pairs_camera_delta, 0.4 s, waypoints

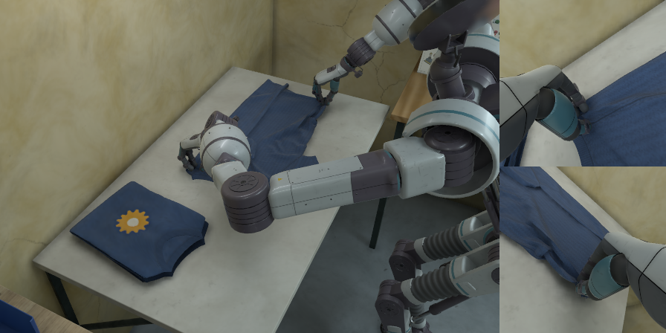R 302 -265 2037, 0 75 66, -98 -13 16, 0, tips 21 48 154, 25 66 155, 6 64 154. L -184 -4 1776, 0 75 67, 90 28 -32, 16, tips 21 -39 153, 29 -76 154, 6 -76 154. Base. Camera 1989, -1 -75 -66

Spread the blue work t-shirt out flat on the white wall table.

R: position x=+8 y=-4 z=+4 rotation rx=-0.1 ry=+1.3 rz=+1.4 grip=+1 thumb thumb_x=+5 thumb_y=+33 thumb_z=-14 index index_x=+4 index_y=-21 index_z=-9 middle middle_x=+1 middle_y=-8 middle_z=-4 | L: position x=+0 y=+3 z=+2 rotation rx=-0.3 ry=+0.2 rz=-0.2 grip=+1 thumb thumb_x=+0 thumb_y=+1 thumb_z=+0 index index_x=+0 index_y=-1 index_z=+0 middle middle_x=+0 middle_y=+0 middle_z=+0 | base forward=+0 left=+0 turn_left=+0.0
